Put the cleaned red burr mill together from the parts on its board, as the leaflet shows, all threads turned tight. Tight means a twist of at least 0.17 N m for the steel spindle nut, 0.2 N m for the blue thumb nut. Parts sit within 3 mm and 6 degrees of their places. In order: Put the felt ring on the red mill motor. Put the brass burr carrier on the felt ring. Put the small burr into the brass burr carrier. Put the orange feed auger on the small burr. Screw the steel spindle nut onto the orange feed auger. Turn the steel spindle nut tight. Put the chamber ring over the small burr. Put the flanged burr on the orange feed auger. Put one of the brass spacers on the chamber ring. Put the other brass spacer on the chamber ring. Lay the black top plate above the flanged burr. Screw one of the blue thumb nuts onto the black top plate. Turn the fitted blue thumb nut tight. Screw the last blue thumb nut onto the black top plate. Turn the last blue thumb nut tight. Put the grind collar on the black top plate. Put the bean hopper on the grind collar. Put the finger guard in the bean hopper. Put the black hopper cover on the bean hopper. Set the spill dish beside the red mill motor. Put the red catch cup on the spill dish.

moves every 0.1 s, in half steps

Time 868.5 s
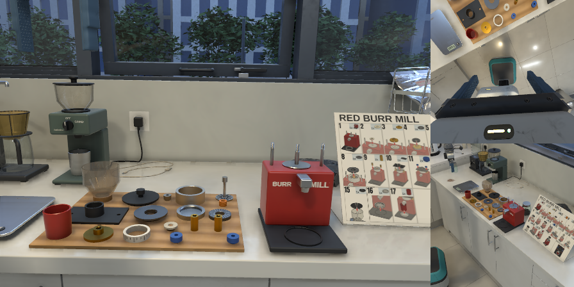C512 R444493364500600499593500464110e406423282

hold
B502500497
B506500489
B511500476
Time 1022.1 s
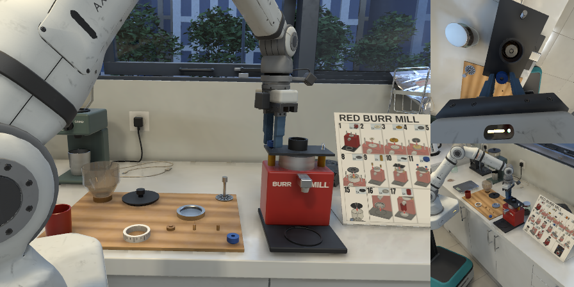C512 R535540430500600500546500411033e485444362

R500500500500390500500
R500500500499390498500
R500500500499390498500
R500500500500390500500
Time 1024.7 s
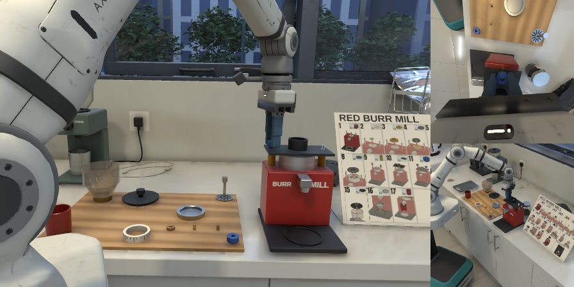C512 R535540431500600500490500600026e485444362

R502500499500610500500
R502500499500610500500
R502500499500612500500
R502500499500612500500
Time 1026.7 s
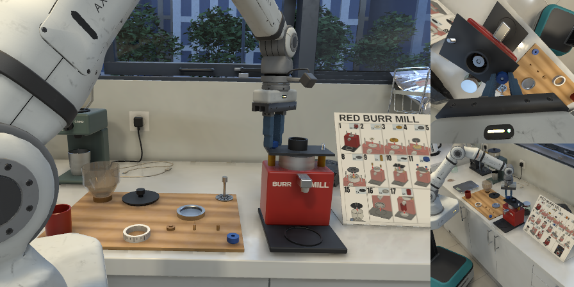C512 R535540431500600500420500439026e485445362

R502500499500610500500
R502500499500610500500
R502500499500612500500
R502500499500604500510
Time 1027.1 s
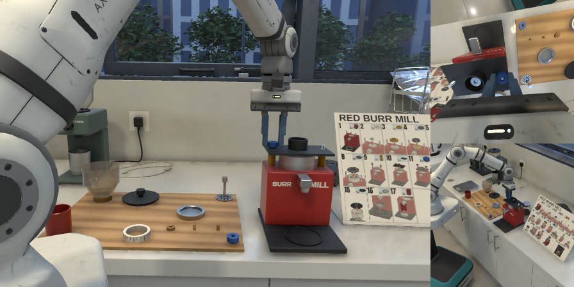C512 R535540431500600500402500518026e486445362

R502500499502564499507
R500500500502522499500
hold
R500500500500492500500
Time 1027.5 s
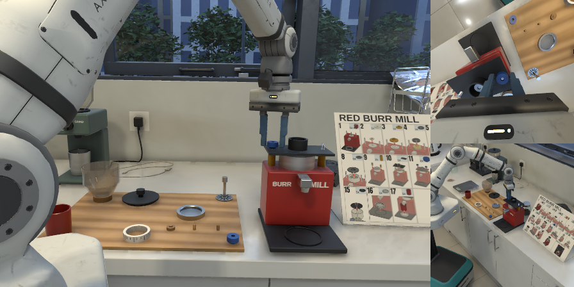C512 R535540431501600500406500535033e485444362

R500500500500454500500
R499500498500412500500
R499498498500394500500
R500498500500390500500
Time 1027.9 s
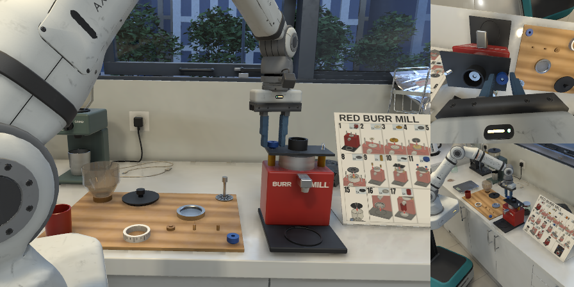C512 R535540430500600500404500472033e485444362

R500500500499390498500
R500500500499390498500
R500500500500390500500
R500500500500390500500
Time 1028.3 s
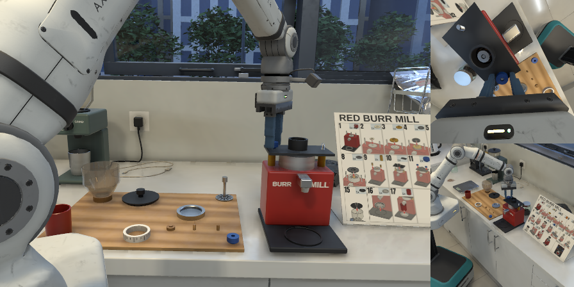C512 R535540430500600500456500410033e485444362

R500500500499390498500
R500498500499388498500
R500498500500388500500
R500500500500390500500
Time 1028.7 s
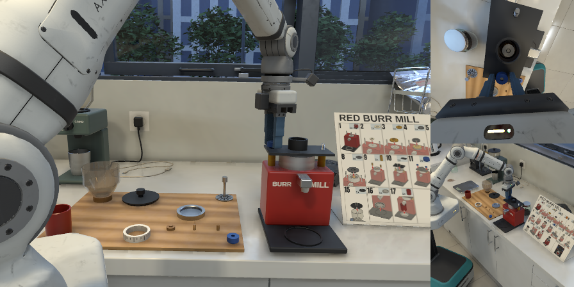C512 R535540430500600500537500407033e485444362

R500500500499390498500
R499500498499390498500
R499500498500390500500
R500500500500390500500
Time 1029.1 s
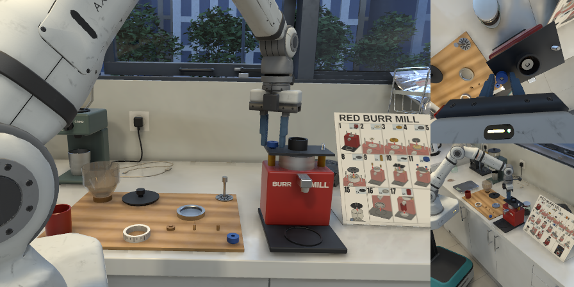C512 R535540430500600500593500465033e485444362

R500500500499390498500
R500500500499390498500
R500498500499390498500
R500498500500390500500
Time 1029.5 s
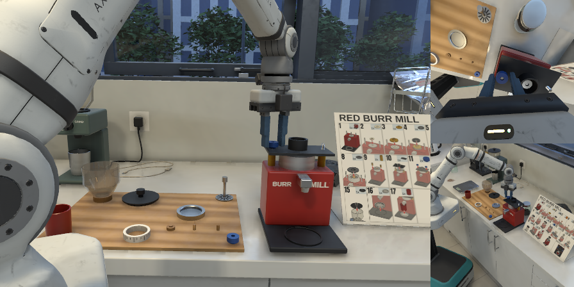C512 R535540430500600500589500545033e485445362

R498500501500390500500
R500500500500390500500
R500500500499390498500
R500500500499390498500
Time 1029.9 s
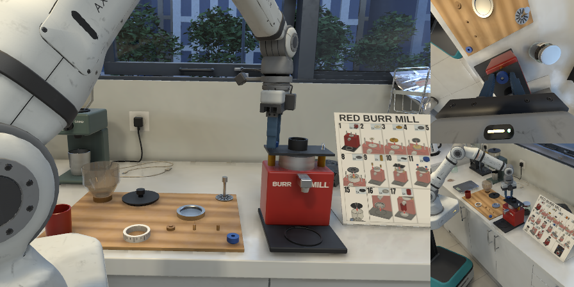C512 R535540431500600500527500596033e485445362

R499500498500390500500
R500500500500398500500
R500498500500436500500
R500498500500476500500
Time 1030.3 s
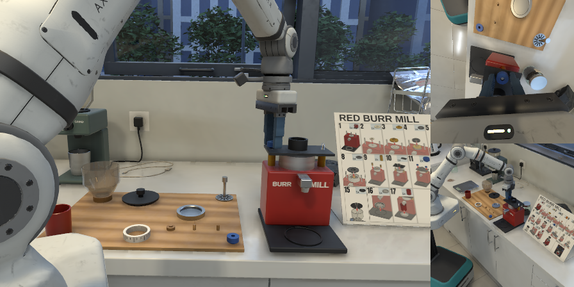C512 R535540431500600500468500595033e486445362

hold
R500500500500500500483
hold
hold
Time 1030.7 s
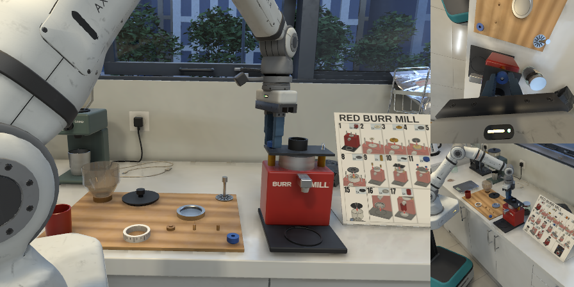C512 R535540431500600500467500595026e486445362

hold
hold
hold
R500500497500548500500
R500500497500594500500
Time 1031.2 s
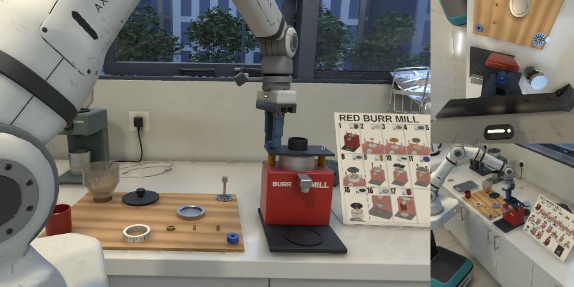C512 R535540431500600500481500598026e486445362

R499500498500608500500
R499500498500610500500
R499500498500610500500
R500500500503610500500
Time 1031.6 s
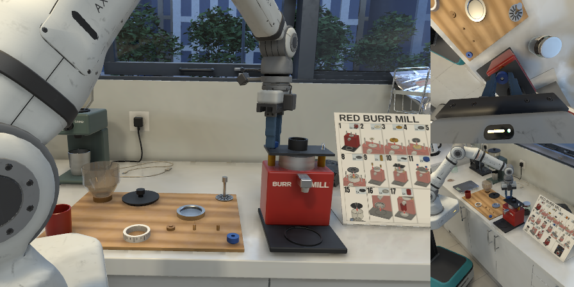C512 R535540431500600499559500581026e485445362

R500500500503610500500
R500500500500610500500
R500500500500612500500
R500500500500612500500
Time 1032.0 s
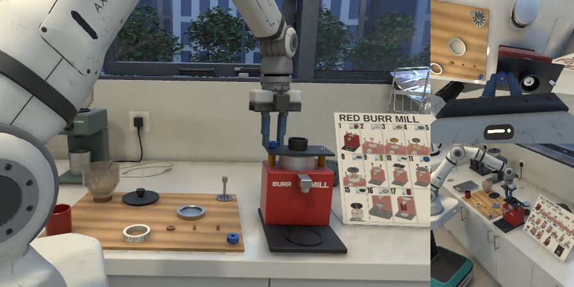C512 R535540431500600500599500510026e485445362

R500500500501610502500
R502500499501610502500
R502500499500610500500
R502500499500610500500
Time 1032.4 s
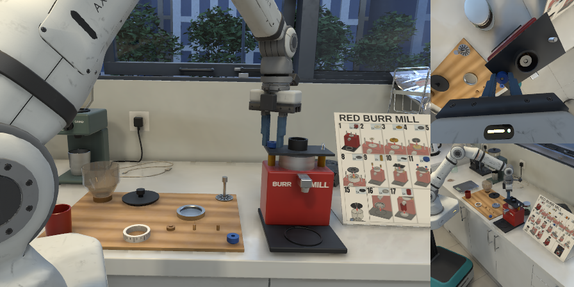C512 R535540431500600500575500434026e485445362

R502500499501610502500
R502500499501610502500
R502500499501610502500
R502500499500610500500
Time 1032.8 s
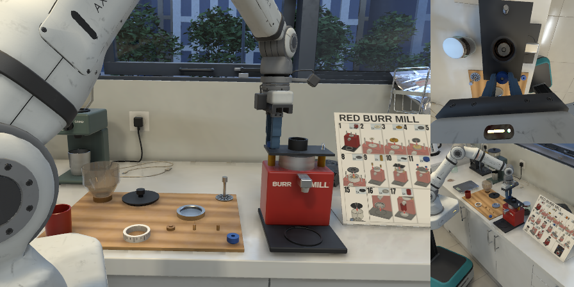C512 R535540431500600500502500400026e485445362

R502500499500612500500
R502500499500612500500
R502500499500610500500
R502500499500610500500
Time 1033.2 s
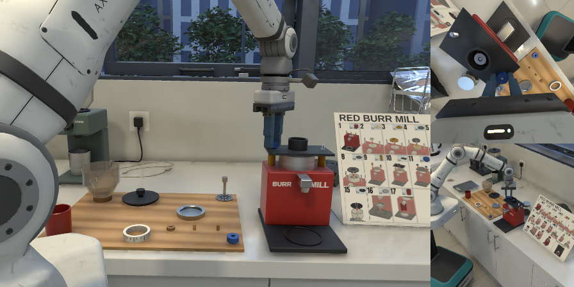C512 R535540431500600500427500432026e485445362

R502500499500610500500
R500500497503610500500
R500500497502610499500
R500500497500604500510
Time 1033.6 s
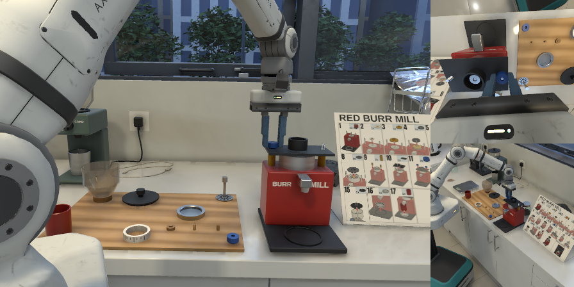C512 R535540431500600500400500508026e485445362

R500500497500564500507
R500500497500522500500
hold
R500500500500492500500
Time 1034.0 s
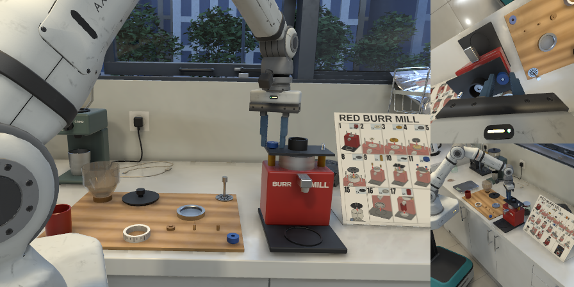C512 R535540430500600500407500536033e485444362

R500500500500454500500
R500498500499414498500
R498498501499394498500
R498500501500390500500
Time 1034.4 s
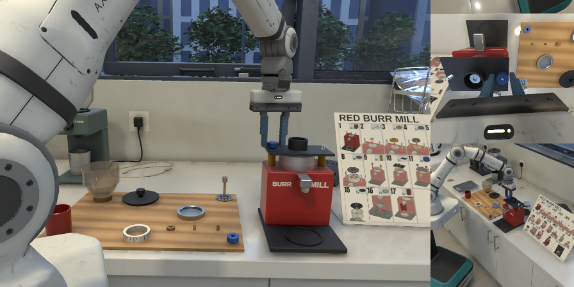C512 R535540430500600500402500482033e485445362

R500500500500390500500
R502500499500390500500
R500500500499388498500
R500500500499388498500
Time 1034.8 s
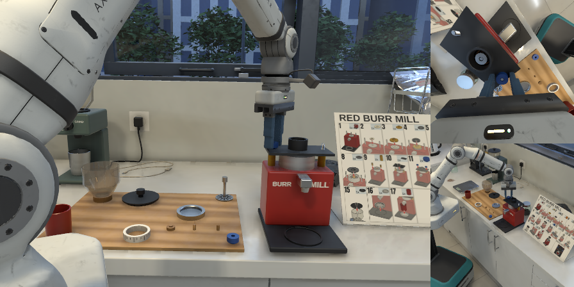C512 R535540430500600500447500415033e485445362

R500500500500390500500
R500498500500390500500
R500498500500390500500
R499500498499390498500
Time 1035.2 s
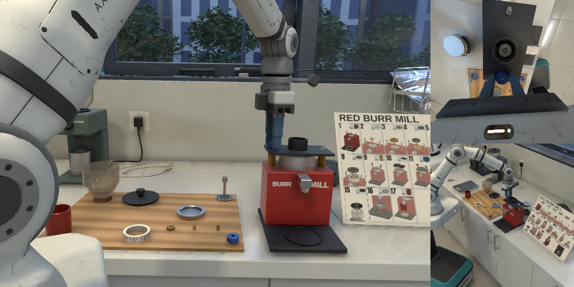C512 R535540431500600500527500404033e485445362

R499500498499390498500
R500500500500390500500
R500500500500390500500
R500500500499390498500
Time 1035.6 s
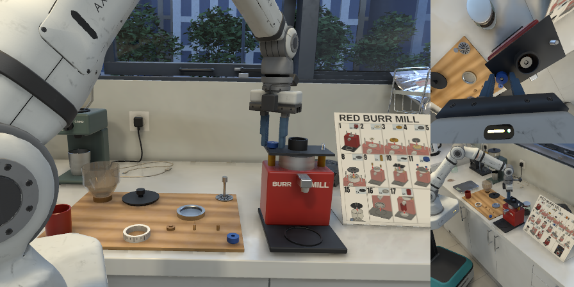C512 R535541430500600500589500455033e486445362

R500498500499390498500
R500498500500390500500
R500500500500390500500
R500500500499390498500
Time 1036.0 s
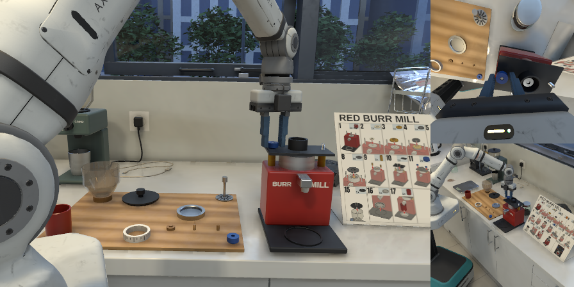C512 R535540430500600500594500535033e486445362

R500500500499390498500
R500500500500390500500
R500500500500390500500
R499500498500390500500
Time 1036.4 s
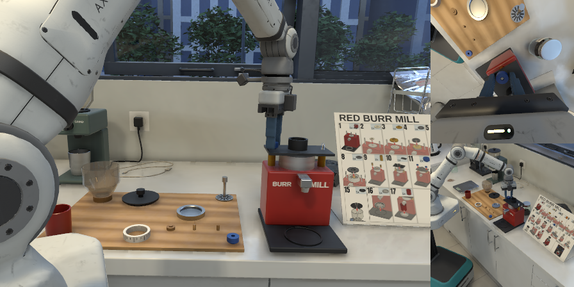C512 R535540430500600500537500593033e486445362

R499500498500390500500
R500498500502396499500
R500498500502436499500
R500500500500478500500
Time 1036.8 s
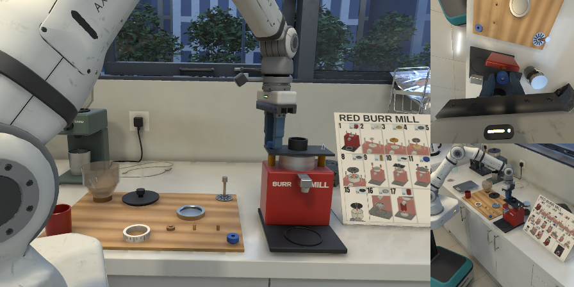C512 R535540430500600500469500595033e485445362

R500500500
R500500500500500500483
hold
hold
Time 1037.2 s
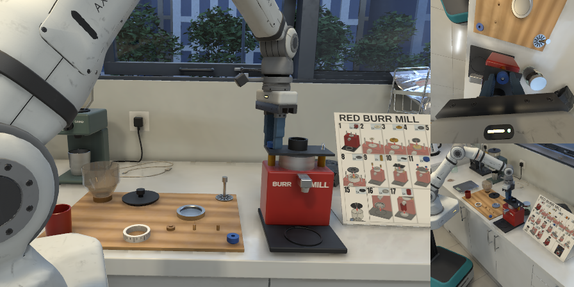C512 R535540430500600500468500595030e486445362

hold
hold
hold
R502500499500508500500
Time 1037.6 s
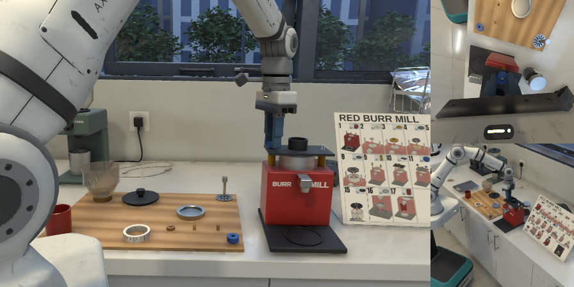C512 R535540431500600500468500595024e485445362

R502500499500544500500
R502500499500582500500
R502500499500602500500
R502500499500606500500
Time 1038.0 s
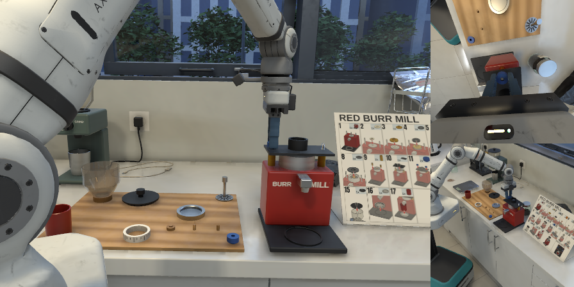C512 R535540431500600500519500598024e485445362

R502500499500606500500
R502500499501606502500
R502500499501606502500
R502500499500606500500
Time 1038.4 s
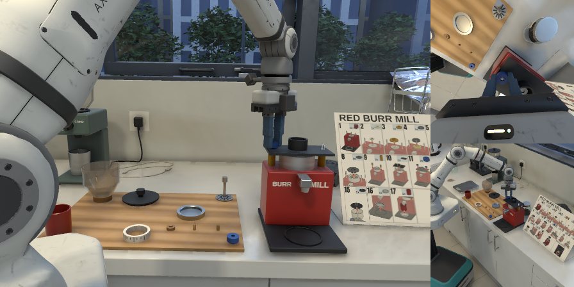C512 R535540431500600500583500556024e486445362

R502500499500604500500
R502500499500604500500
R502500499501606502500
R502500499501606502500
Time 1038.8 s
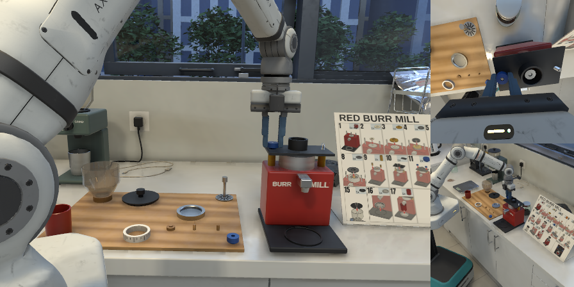C512 R535541431500600500598500481024e486445362

R502500499500604500500
R502500499500604500500
R502500499501606502500
R502500499501606502500
